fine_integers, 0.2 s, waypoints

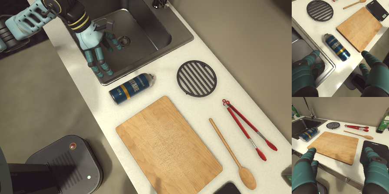R 371 -386 195, 79 39 -48, 42 -91 -3, 112, tips 19 -66 131, 19 66 131, -19 66 131, -19 -66 131. L 516 103 200, 26 -49 -83, -68 -71 21, 99, tips 19 58 131, 19 -58 131, -19 -58 131, -19 58 131. Camera 398 -214 744, 25 25 -93, 84 -54 8
37051,-38639,19491,-24520,-5226,-14436,11170,1857,-6584,13116,1857,6568,13122,-1857,6568,13122,-1857,-6568,13122,51585,10271,19967,25176,-9231,6090,9933,1856,5789,13109,1857,-5764,13114,-1857,-5761,13115,-1857,5764,13114

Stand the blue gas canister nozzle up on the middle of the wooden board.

37022,-38607,19467,-24506,-5235,-14452,11170,1857,-6583,13116,1857,6567,13122,-1857,6567,13123,-1857,-6567,13123,54877,8100,16007,27335,-5497,3104,9976,1856,5804,13106,1857,-5786,13085,-1857,-5785,13085,-1857,5784,13085
